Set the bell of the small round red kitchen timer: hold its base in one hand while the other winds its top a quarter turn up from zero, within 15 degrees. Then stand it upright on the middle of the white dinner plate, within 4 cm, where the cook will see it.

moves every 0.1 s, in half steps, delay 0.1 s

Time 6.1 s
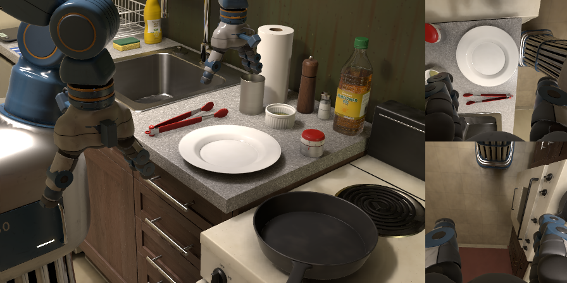C526 R464595410500600500578500563115t500428616i515570617m485570617e394511421 L516603546500600500422500437115t500572616i515429617m485429617e455502532

hold
L514504504500494500500
L537508511500486500500
L559516521500476500500
L576522526499468498500
L585524527499466498500
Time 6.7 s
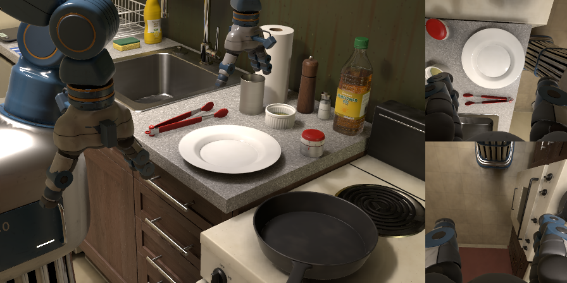C526 R464595410500600500578500563115t500428616i515570617m485570617e394511421 L527606550500600500434500425115t500572616i515429617m485429617e468507529

L587526529499464498500
L587532529499462498500
L587534529499464498500
L585538527501464497500
L582542526501464496500
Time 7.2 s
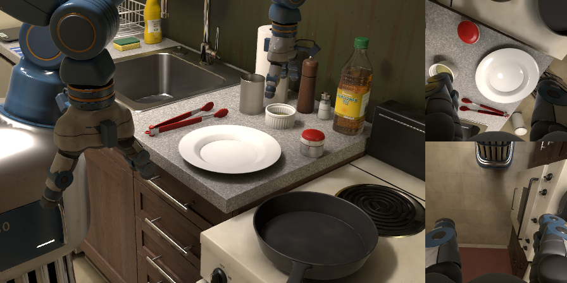C526 R464595410500600500578500563115t500428616i515570617m485570617e394511421 L551615558501600500464500407115t500572616i515429617m485429617e489526526

L579548525499464496500
L576556526499462498500
L566564523501464497500
L552568517501466497500
L535562510499472498500
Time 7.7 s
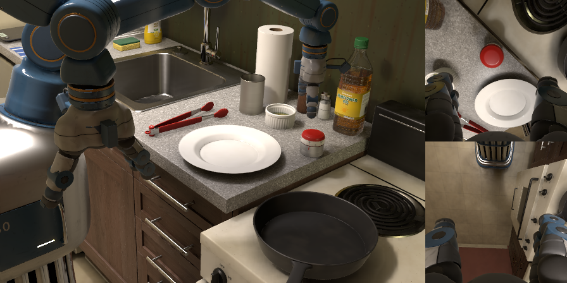C526 R465595410500600500578500563115t500428616i515570617m485570617e394511421 L570631564502600500497500400115t500572616i515429617m485429617e503553530

L519552506499478498500
L508534504501486497500
L503514501501494497500
L500502500
hold
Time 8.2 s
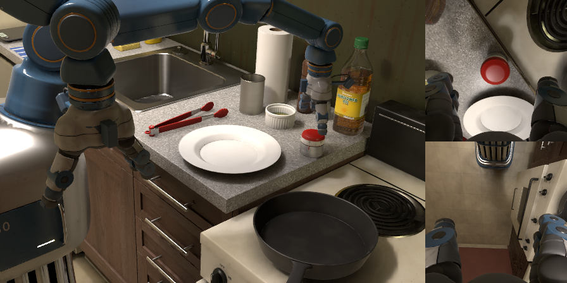C526 R464595410500600500578500563115t500428616i515570617m485570617e394511421 L573639564503600501508500400115t500572616i515429617m485429617e505561532

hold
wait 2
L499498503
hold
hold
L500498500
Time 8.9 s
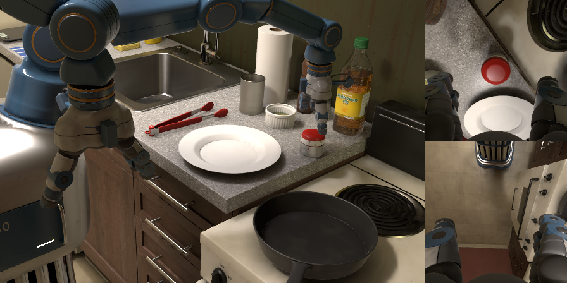C526 R464595410500600500578500563115t500428616i515570617m485570617e394511421 L573639565504600501508500400115t500572616i515429617m485429617e505561532

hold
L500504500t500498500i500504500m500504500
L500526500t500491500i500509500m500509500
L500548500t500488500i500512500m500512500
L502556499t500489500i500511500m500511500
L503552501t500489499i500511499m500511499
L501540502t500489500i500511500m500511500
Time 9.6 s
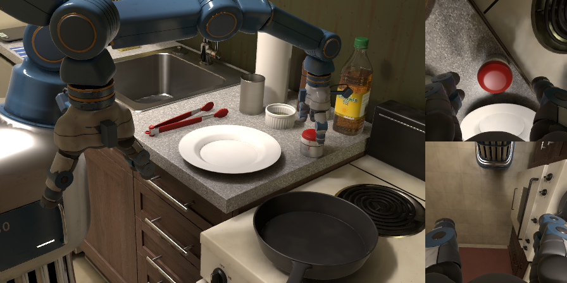C526 R464595410500600500578500563115t500428616i515570617m485570617e394511421 L573648565503600501508500400098t500562616i515441618m485441618e505567532

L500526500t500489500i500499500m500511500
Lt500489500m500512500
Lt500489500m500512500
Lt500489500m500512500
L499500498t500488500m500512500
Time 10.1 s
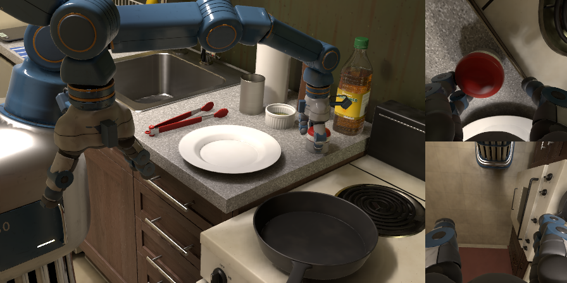C526 R464595410500600500578500563115t500428616i515570617m485570617e394511421 L573654565503600501508501400074t500545616i516439617m485457618e506572533

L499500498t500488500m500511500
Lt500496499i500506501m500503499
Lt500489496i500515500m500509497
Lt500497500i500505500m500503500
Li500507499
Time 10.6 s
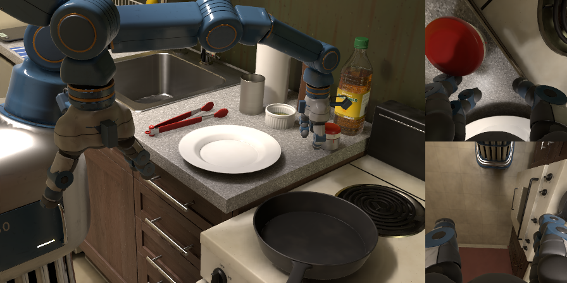C526 R464595410500600500578500563115t500428616i515570617m485570617e394511421 L573654565504600501508500400052t500532615i515447618m485469616e506572533

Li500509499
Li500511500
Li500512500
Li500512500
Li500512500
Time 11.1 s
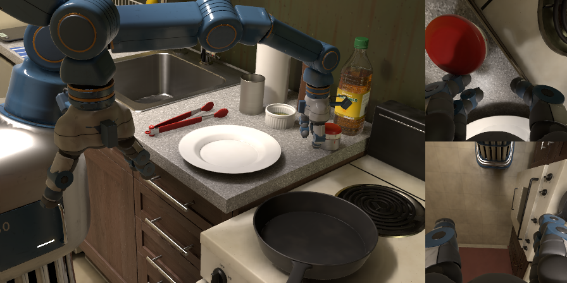C526 R464595410500600500578500563115t500428616i515570617m485570617e394511421 L573654565504600501508500400046t500532616i515458617m485469618e506572533

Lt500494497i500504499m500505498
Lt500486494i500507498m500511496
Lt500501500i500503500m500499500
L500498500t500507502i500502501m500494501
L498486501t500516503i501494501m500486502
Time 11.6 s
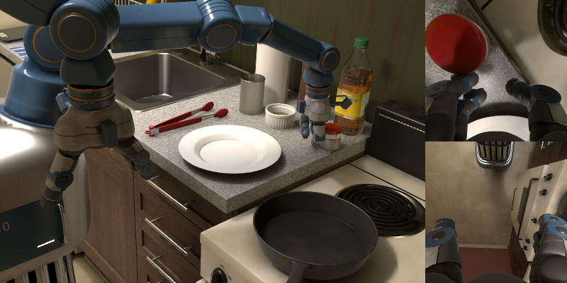C526 R464595410500600500578500563115t500428616i515570617m485570617e394511421 L573654565504600501508500400031t500524613i515467616m485475616e506572533

L496472501t500518501i501486501m500483501
L497466503501496496500t500519500i501482500m500481500
L498468507501492491500t500520500i500480500m500479500
L503468510503488489500t500520500i500480499m500479500
L508470512504486486500t500518500i500483500m500481500
